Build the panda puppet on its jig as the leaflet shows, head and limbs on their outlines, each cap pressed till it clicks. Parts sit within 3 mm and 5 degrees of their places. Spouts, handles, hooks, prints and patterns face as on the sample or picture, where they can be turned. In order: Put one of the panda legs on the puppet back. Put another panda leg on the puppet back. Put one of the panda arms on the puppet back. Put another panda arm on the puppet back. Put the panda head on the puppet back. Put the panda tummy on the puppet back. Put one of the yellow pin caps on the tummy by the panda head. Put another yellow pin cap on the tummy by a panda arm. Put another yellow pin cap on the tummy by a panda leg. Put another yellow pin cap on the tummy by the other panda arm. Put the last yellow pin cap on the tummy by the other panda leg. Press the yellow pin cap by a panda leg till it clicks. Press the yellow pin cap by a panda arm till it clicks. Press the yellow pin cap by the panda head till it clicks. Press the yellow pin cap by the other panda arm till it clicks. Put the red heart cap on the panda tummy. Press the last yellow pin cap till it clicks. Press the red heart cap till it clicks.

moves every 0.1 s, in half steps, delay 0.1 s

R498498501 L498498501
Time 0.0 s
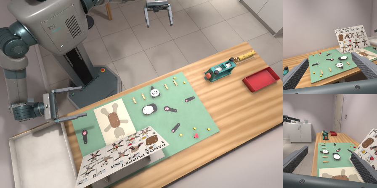C566 R432688324595515526525509404128e315739333 L531679439511515402401499488128e466712549

hold
L500498500501500497500
L504500500501498493500
L509500500502496486500e498496505
L515502500504494479500e497492508
L520502500505492472500e498488510
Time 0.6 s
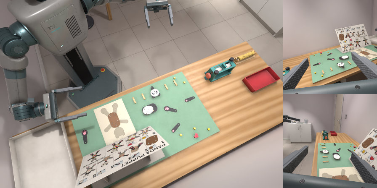C566 R432688324595515526525509404128e315739333 L532679438513516402401504487128e466712550

L527502501509490466500e500488509
L533502501510488458500e500486509
L538502501512488453500e501482513
L538502503515488445500e499480513
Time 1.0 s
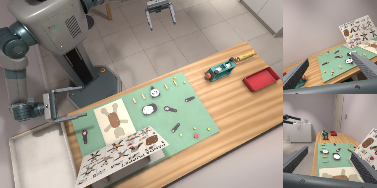C566 R432688324595515526525509404128e315739333 L537680438522517404405525482128e466709552

L541498504517488440500e500478515
L541494504520488432500e500476515
L541490504522488427500e501474517
L539484505524488420500e499474518
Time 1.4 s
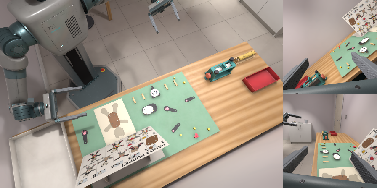C566 R432688324595515526525509404128e315739333 L545680439535516407421559481128e466705554

L537478505528488414500e499472518
L534474507530488410500e500472515
L529468507534488404500e500472515
L525462507536488399500e500474515
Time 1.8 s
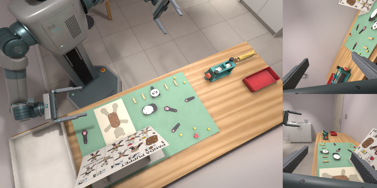C566 R432688324595515526525509404128e315739333 L551677439547509412462592489128e466701557

L521456508540488393500e499478513
L516454511543486389500e496482511
L510450513546484386500e493486510
L502446514549482382500e492488508
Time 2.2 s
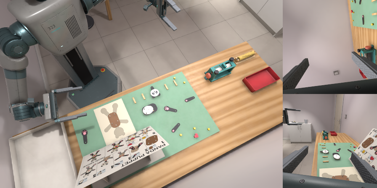C566 R432688324595515526525509404128e315738333 L555670441556496417524596512128e466697559

L496442515552480379500e492492508
L489438514554478374500e494492507
L481436511557476372500e494492507
L475438509558474369500
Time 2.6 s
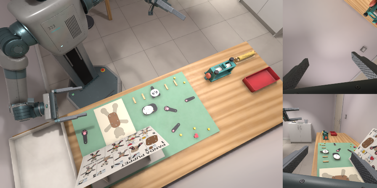C566 R432688324595515526525509404128e315739333 L555660443556480420577549542128e465695561

L469442505557474372500
L463450501557474372500
L459458496556474375500
L455470491556474375500
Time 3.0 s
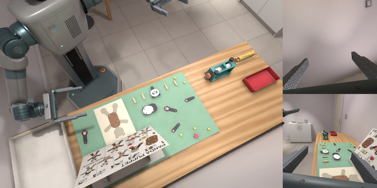C566 R432688324595515526525509404128e315739333 L550651443548467419576469557128e465692562

L451482489555476377500
L449496483554480380500
L448508481554482384500
L450520480553484387500
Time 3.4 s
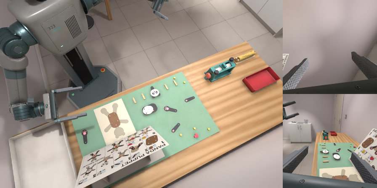C566 R432688324595515526525509404128e315739333 L542648441534465413523413544128e465691562

L455528483550486391500
L458538484550490395500
L465546485548492400500
L468552488546494406500
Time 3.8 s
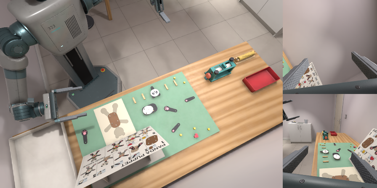C566 R432688324595515526525509404128e315739333 L535654438521474406460410516128e465689563

L474554492542496412500
L481556495541498419500
L486556498540500426500
L489556500537502431500
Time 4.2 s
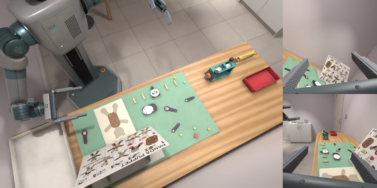C566 R432688324595515526525509404128e315739333 L531663437514490402420440495128e465689563

L493552503534504439500
L496548506530504445500
L499542507527504453500
L501536506524504459500
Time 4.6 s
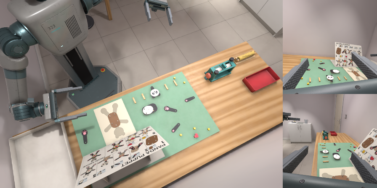C566 R432688324595515526525509404128e315739333 L531672437511505401404475488128e465688563

L501530506519504468500
L501524506516502476500
L500518504512502482500
hold
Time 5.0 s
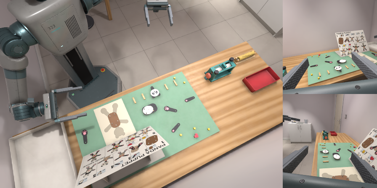C566 R432688324595515526525509404128e315739333 L531678438511513402401495488128e465688564

L496504502
L496500502501500497500
hold
hold
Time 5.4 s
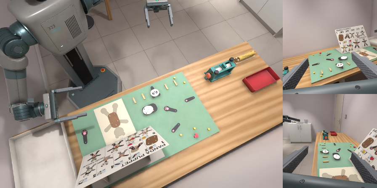C566 R432688324595515526525509404128e315739333 L531679438511515402401499489128e465688563

hold
hold
hold
L496496500
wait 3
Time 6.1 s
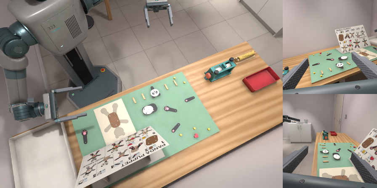C566 R432688324595515526525509404128e315739333 L531679438511515402401499489128e465687564

hold
B500504494
B499512485
B499522473
B499531462
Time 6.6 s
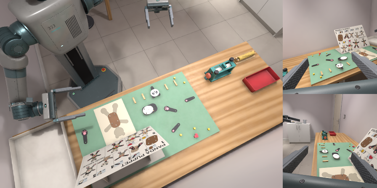C566 R429688324596514523522509403128e314739339 L533678435507515401400499492128e473687563

B500539451
B500546442
B500551435
B500556428
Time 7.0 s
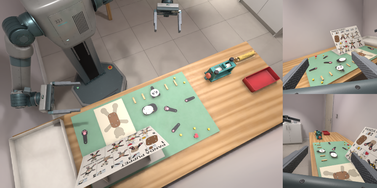C566 R424688331599515507506509401128e312739364 L544679424492515402400499508128e505687560

L499498503 B501561423
B501564419
B502565417
B502565416
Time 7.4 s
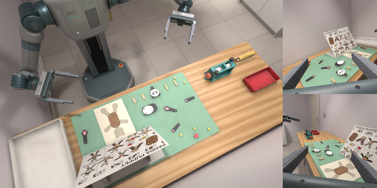C566 R418688342598515484483509402128e316739399 L556679405469515406405499531128e548687546

B501564418
B500562421
B501558426
B501553432
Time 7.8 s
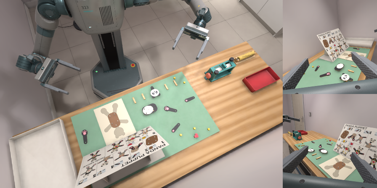C566 R415688353592515463461509408128e328739432 L563679384449515415414499552128e588687522

B500547440
B499541448
L495496502500500500500 B499533458
B499524469
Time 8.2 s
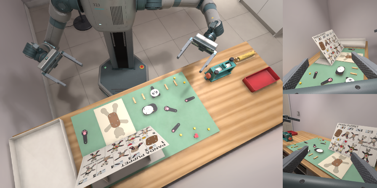C566 R414688361585515449447509415128e340739453 L565679368436515424423499564128e611687502

L496498502 B500515481
R495500502 B500507491
hold
hold
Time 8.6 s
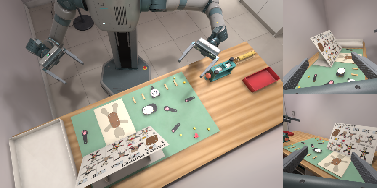C566 R413688363583515446444509417128e344739457 L565679364433515427426499567128e616687496

hold
hold
hold
hold
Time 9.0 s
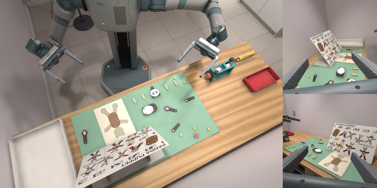C566 R413688363583515446445509417128e343739457 L565679364434515427426499567128e615688496

hold
R500504480503506503460
R502510455507512506460
R507522421513522510460
R510534397516528512460
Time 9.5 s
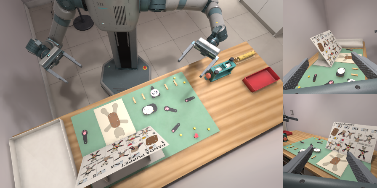C566 R414689359580518443441510420086e343738452 L565679365434515427426499567128e615688497

R513548381520532515461
R512556373521534517500e548508396
R512564373519536518500
R510570373519536518500
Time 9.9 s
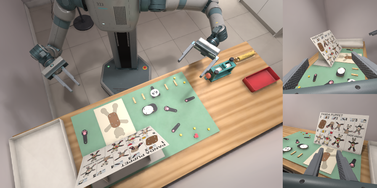C566 R416697338567531433427512433038e350739435 L565679364434515427426499567128e615687497

R510578378520534520500
R509582382520532520500
R510586384519530518500
R509588387519530518500
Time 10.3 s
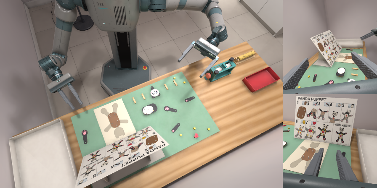C566 R418711317549545426414510449038e361740421 L565679364434515427426499567128e615687497

R510590389517530519500
R508590394517528519500
R509588400516526517500
R506580410514522516500
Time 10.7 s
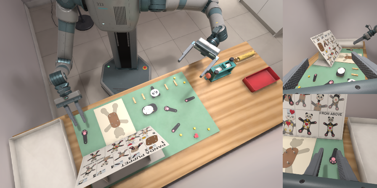C566 R420726298532557425407505465038e373739409 L565679364434515427426499567128e615687497

R506566430512518512500
R504548450509514511500
R501528473
hold
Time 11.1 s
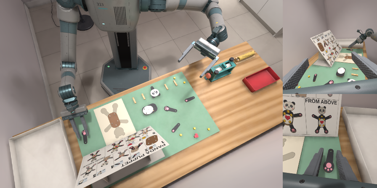C566 R421737286520565426403501475038e381737403 L565679364434515427426499567128e615687497

hold
R498498501
hold
hold
hold
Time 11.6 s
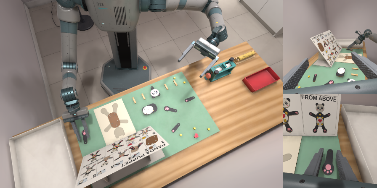C566 R421738285518565426403500476038e381737402 L565679364434515427426499567128e615688497

hold
R497496503
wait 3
R496508500500502500500
R496520500
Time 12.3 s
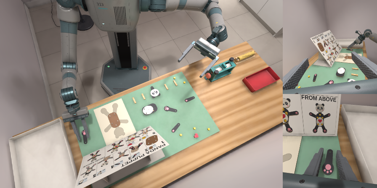C566 R421738285518565426403500476038e381737403 L565679364434515427426499567128e615688497

R496528500e495506509
R498526501e491504508
R498520501e490502507
R498512501e495502504
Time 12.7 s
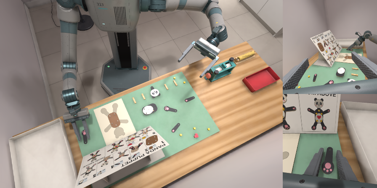C566 R420742285518565426403500476038e380737404 L565679364434515427426499567128e615688497

R498504501499502498500e497500503
Re498500501
hold
R497500503500500500462
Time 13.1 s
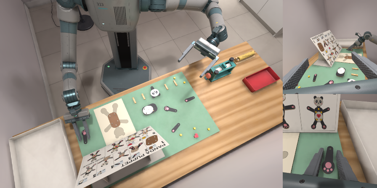C566 R420743285518565426403500477038e379737404 L565679364434515427426499567128e615688497

hold
hold
R499498503
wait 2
R498478501 L492508491503496497473e505498491
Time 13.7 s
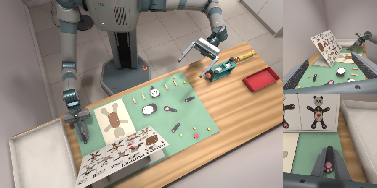C566 R420743285518565426403500477021e379738405 L565679364434515427426499567128e615688497

R502458504500498500500 L487522475507490495500e510494483
R511442515500492500500 L479542457511482491500e518486472
R522442530500486500500 L475556443515476489500e527474457
R534450546500478500500 L473564444517476488500e535456450
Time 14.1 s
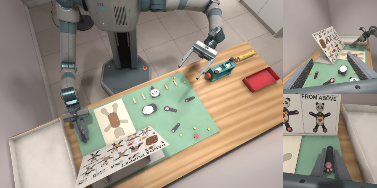C566 R422736287520565427404500474021e378736402 L562685358441522423420498560101e618686493

R542460556500474500500 L473564449515478489500e537448445
R546466561500470500500 L474564457514480492500e527474442
R550474565500468500500 L474570457512482493500e514514437
R556482572500466500500 L477576453514480492500
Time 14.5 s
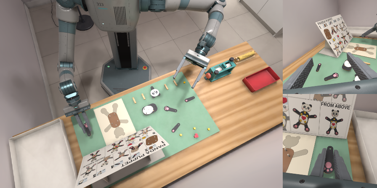C566 R430729296531565431409499459021e375735403 L558697350452532418414498550101e622681483

R561492578501462497500 L477584449514480492500
R564504581501460497500 L477590449516478491500
R563516584502460499500 L477596449516478491500
R565528583500460500500 L477602449516478491500
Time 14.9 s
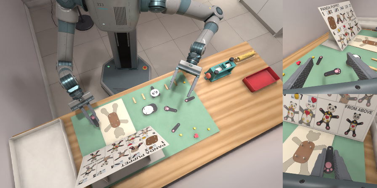C566 R441730309546565439420500440021e371736406 L554712340464541416408498539101e619696471

R561536578500462500500e492518536 L476606450516478491500e445608426
R548536564499468498500 L476602451516480493500e439602431
R534532548501478497500 L477592458515482494500e439590440
R518518527500488500500 L481574467512486497500
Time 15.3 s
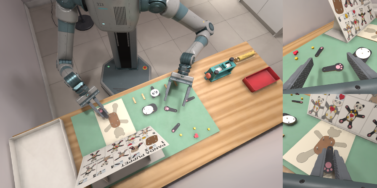C566 R450736321557565449433500426021e370739412 L551730332476550417404500527101e609714460

R508508514500494500500 L484554479507490497500
L493530488
hold
L498500501502500499500
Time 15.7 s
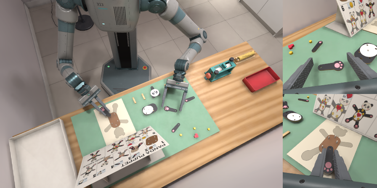C566 R451737322558565451435500424021e370739413 L549737328480553417403500523101e603721456

hold
hold
hold
R498502501 L499498503
R500506500 L499500503
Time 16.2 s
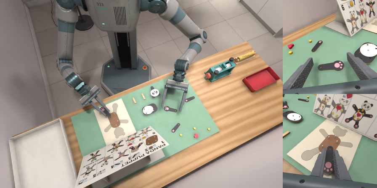C566 R451737322558565451435500424021e370739413 L549737328480553418403500523101e604721456

R500514500 L501508502500502500500
R498518501 L500516500500504500500
R498520501 L500524500
R498520501500502500500 L498524501500504500500
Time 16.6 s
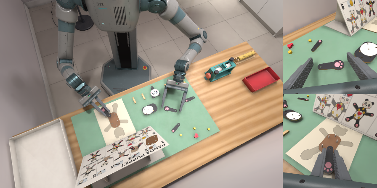C566 R451740322558565451435500424021e370740414 L549739328479553418403500525101e604720456

R499516503 L498518501
L499512503
hold
hold
